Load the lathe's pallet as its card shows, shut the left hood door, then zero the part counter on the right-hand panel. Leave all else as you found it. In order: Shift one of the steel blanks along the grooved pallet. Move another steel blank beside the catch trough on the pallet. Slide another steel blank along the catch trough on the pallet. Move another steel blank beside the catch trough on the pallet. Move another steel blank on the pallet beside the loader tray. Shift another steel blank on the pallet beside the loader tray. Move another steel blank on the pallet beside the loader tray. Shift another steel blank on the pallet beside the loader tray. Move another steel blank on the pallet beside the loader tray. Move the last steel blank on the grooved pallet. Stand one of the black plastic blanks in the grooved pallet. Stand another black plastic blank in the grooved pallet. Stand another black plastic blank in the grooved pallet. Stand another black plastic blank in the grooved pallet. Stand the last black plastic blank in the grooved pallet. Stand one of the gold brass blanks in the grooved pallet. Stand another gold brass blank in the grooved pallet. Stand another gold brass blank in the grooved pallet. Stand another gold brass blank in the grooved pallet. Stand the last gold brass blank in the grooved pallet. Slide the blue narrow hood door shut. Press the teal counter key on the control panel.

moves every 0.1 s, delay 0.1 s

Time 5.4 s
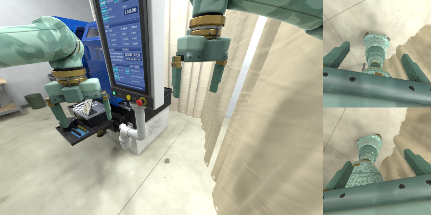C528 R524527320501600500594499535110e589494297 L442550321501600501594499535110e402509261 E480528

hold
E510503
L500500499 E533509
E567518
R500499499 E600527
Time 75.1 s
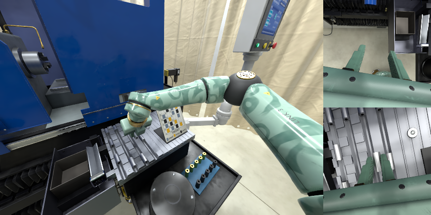C529 R464588347474589538582499558017e549526320 L396543255480587546592500540050e371536182 E477529

R488500508
hold
hold
hold
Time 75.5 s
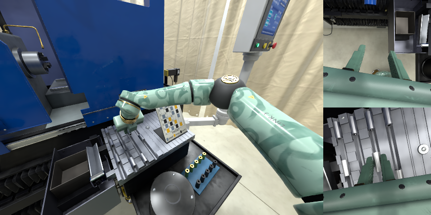C529 R460589350474588539581499558017e545527320 L396543255480586546592500540050e371536182 E477529

R500506500499499500500
R499513500
R500514500
R500509499
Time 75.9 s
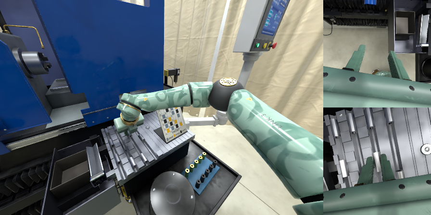C529 R459593350473589538581499559017e545529321 L396543255480587546592500540050e371536182 E477529

R501504499
R500502500500500500511
hold
R500500499
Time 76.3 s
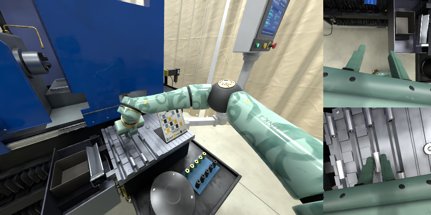C529 R459595350473589538581499559028e545530321 L396543255480586546592500540050e371536182 E477529

hold
hold
R501496500
R501491500
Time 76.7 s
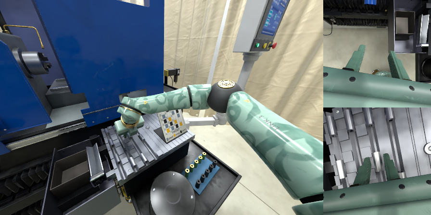C529 R459594350473589538581499559028e545530321 L396543255480587546592500540050e371536182 E477529

R501485498501500500500
R503482495
R510483485
R519489474
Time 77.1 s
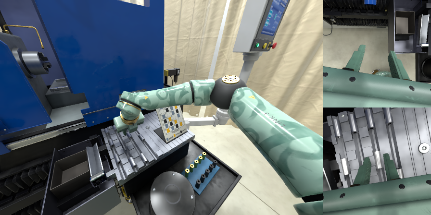C529 R461588348473588539581499559028e548526320 L396543255480587546592500540050e371536182 E477529

R528496462
R533503454
R535505451
R533505454
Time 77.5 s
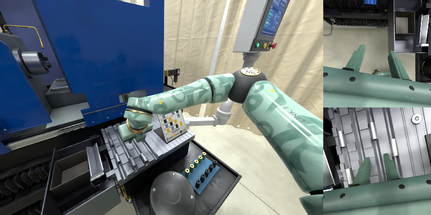C529 R474588330473588539581499559028e559521320 L396543255480587546592500540050e371536182 E477529

R525504466
R515503479
R508502490
hold
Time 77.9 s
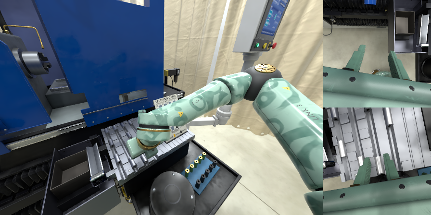C529 R481589320473588539581499559028e563520319 L396543255480587546592500540050e371536182 E477529

hold
hold
R500506499
R500513498499500500500
R500514498
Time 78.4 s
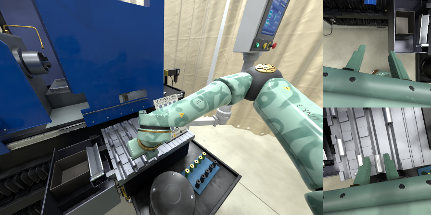C529 R481591320473588538581499559028e563521320 L396543255480586546592500540050e371536182 E477529

R500510499
R500505500
R500502500500500500472
hold
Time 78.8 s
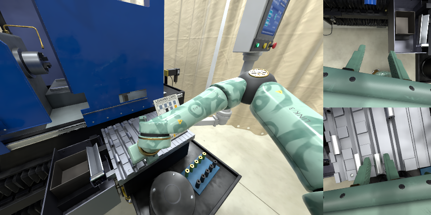C529 R481595320473589538581500559028e562523320 L396543255480586546592500540050e371536182 E477529

hold
hold
R501499499
R500496499
R500492500
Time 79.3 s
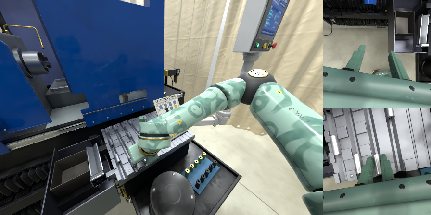C529 R481595319473589538581500559017e562523320 L396543255480586546592500540050e371536182 E477529

R499485501
R498481504
R491483513
R482488524
